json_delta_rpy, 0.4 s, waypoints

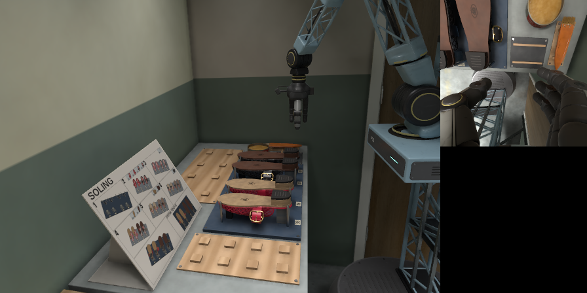R 415 -320 196, 0 1 -100, -15 -99 -1, 91, tips 0 -58 176, 30 55 178, 0 56 178, -30 56 178. Camera 593 1146 604, 12 -94 -33, -99 -10 -6

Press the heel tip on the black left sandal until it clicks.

{"arm": {"position": {"x": -21.6, "y": -48.7, "z": 21.9}, "rotation": {"roll": -0.2, "pitch": 0.2, "yaw": 0.0}, "grip": 0.59, "thumb": {"thumb_x": 0.0, "thumb_y": 0.0, "thumb_z": 0.2}, "index": {"index_x": 0.0, "index_y": 0.2, "index_z": -0.2}, "middle": {"middle_x": 0.0, "middle_y": -0.1, "middle_z": 0.0}, "ring": {"ring_x": 0.0, "ring_y": 0.1, "ring_z": 0.1}}}
